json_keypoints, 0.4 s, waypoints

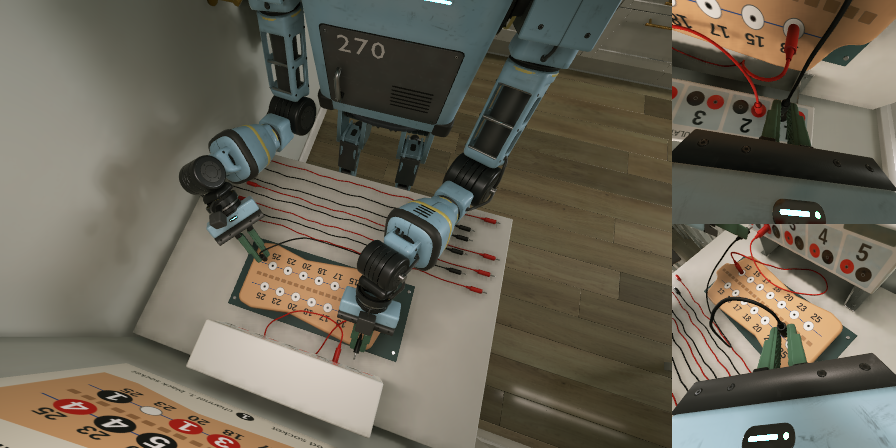R 476 -162 131, 45 62 -64, 81 -59 0, 10. L 587 102 114, 66 0 -75, 0 100 1, 10. Base. Camera 580 85 836, -30 -14 -94, -31 95 -5
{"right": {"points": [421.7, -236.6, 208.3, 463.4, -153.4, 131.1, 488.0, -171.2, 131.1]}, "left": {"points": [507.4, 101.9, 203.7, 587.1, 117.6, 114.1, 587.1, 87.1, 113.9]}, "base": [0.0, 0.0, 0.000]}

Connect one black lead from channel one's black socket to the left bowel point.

{"right": {"points": [421.5, -236.9, 170.1, 467.7, -156.9, 92.9, 483.8, -168.7, 92.9]}, "left": {"points": [507.3, 102.6, 203.4, 586.9, 113.2, 113.7, 586.9, 93.2, 113.6]}, "base": [0.1, 0.0, 0.000]}
